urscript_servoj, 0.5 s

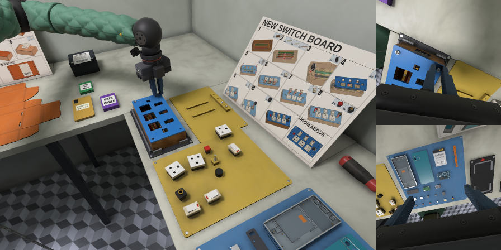R joints 93 60 -83 113 -85 98 -126, 703 -313 234, 0 0 -100, 0 -100 0, 110. L joints 72 74 -80 122 -98 86 -30, 618 412 60, 0 0 -100, 98 21 0, 14. Torso joints 613. Base. Camera 459 -242 489, 28 69 -67, 90 -42 -6
servoj([1.6153, 1.0451, -1.4522, 1.9793, -1.4917, 1.7026, -2.2003]) # right
rq_move(0) # right
servoj([1.2611, 1.2960, -1.3964, 2.1240, -1.7098, 1.5025, -0.5321]) # left
rq_move(223) # left
set_torso([0.613])
set_base([0.000, 0.000, 0.0000])

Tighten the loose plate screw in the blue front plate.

servoj([1.2433, 1.2952, -1.3759, 2.1254, -1.7120, 1.5091, 0.5498]) # left
set_base([0.000, 0.000, -0.0003])
